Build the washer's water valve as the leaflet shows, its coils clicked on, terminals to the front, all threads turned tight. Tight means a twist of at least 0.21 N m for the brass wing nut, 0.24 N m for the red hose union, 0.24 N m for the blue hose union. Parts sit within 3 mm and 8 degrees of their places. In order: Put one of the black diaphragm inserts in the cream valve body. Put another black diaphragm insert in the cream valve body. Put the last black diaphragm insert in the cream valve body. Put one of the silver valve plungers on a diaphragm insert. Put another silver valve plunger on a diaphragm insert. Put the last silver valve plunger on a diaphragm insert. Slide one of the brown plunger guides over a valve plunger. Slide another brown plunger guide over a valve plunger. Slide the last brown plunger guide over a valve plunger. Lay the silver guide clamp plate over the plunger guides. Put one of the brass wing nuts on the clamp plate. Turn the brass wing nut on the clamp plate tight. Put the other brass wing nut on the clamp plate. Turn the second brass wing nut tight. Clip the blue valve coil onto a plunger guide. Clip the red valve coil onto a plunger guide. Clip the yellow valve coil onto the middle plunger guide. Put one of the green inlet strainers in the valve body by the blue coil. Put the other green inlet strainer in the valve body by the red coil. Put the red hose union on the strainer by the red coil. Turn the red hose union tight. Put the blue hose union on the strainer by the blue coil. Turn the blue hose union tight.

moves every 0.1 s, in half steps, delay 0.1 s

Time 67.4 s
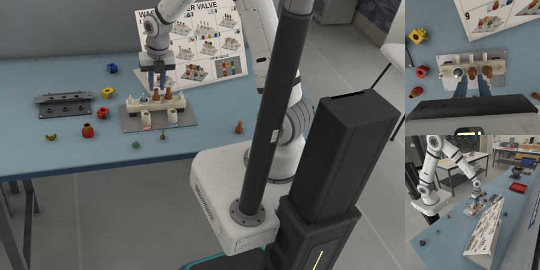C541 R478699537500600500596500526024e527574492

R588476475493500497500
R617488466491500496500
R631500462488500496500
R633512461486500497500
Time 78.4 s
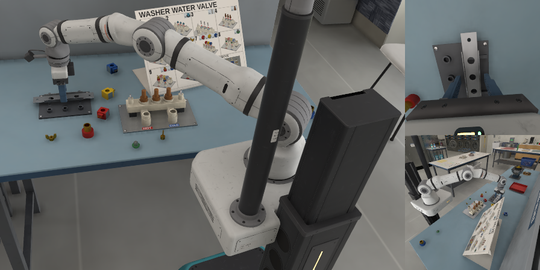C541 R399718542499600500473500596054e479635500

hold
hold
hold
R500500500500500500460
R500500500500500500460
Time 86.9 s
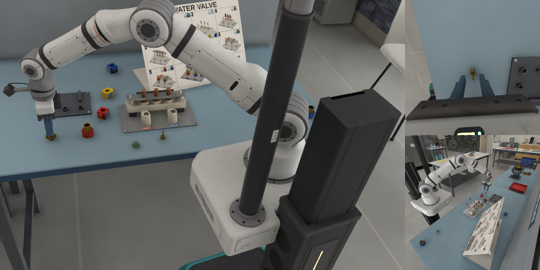C541 R401714492500600500468500595032e480610474

hold
R501512502
R499524503
R499536503499502498500
R498536501
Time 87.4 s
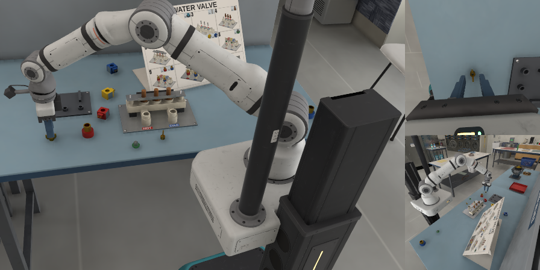C541 R401718493500600500468500595032e479612475

R500528500500500500500
R500516500
hold
hold
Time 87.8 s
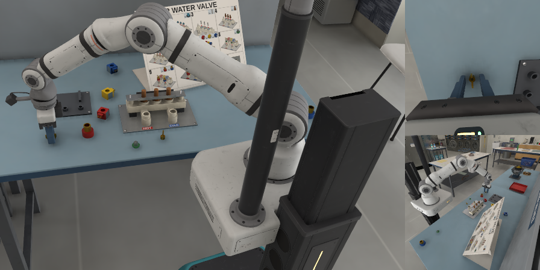C541 R400723493500600500469500595032e478615475

R500500500500500500468
hold
hold
hold
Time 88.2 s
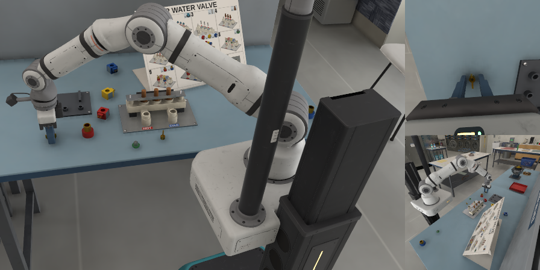C541 R401723493500600500469500595024e478615475

hold
hold
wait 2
R500492500
R503486501
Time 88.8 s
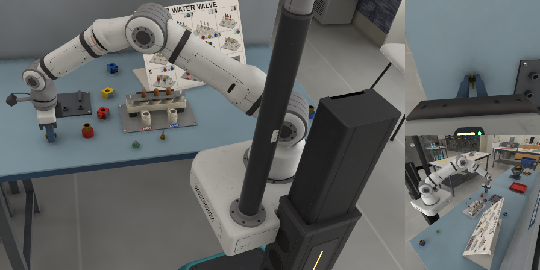C541 R401723493500600500469500595014e478615475

R510474505500496500500
R523464514500492500500
R549450534500484500500
R573444551500476500500
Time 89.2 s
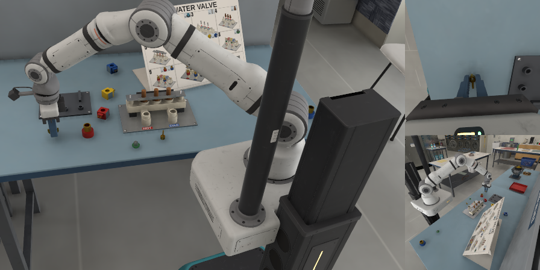C541 R404717495500600500465500594014e480611476

R593444565500468500500
R601450569502462499500
R605456572501458497500
R606460574501456497500
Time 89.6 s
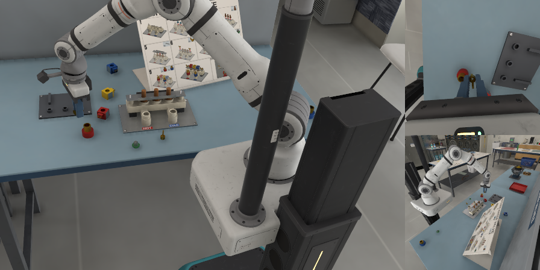C541 R425705510500600500440500580014e496592482

R609466574500456500500
R609472574502456499500
R601480569502458499500
R587488562502458499500
